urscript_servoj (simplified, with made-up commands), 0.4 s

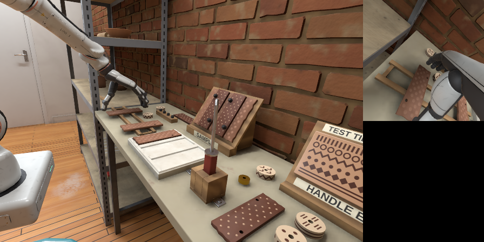R joints -49 6 115 -52 43 55, 482 374 41, 0 -4 -100, 98 18 -1, 136, tips 21 -32 165, 30 166 166, 5 165 168, -18 166 162, -39 158 138. Torso joints 392. Base. Camera 362 -615 324, 38 86 -34, 92 -39 5
servoj([-0.8544, 0.0991, 2.0090, -0.9076, 0.7538, 0.9617])
rq_move(0)
set_thumb([0.021, -0.032, 0.165])
set_index([0.030, 0.166, 0.166])
set_middle([0.005, 0.165, 0.168])
set_ring([-0.018, 0.166, 0.162])
set_little([-0.039, 0.158, 0.138])
set_torso([0.392])
set_base([0.000, 0.000, 0.0000])

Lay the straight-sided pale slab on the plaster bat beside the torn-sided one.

servoj([-0.8558, 0.1247, 2.0311, -0.9444, 0.7191, 1.0358])
set_middle([0.005, 0.165, 0.167])
set_ring([-0.018, 0.165, 0.163])
set_little([-0.040, 0.162, 0.135])
set_base([0.000, 0.000, 0.0001])
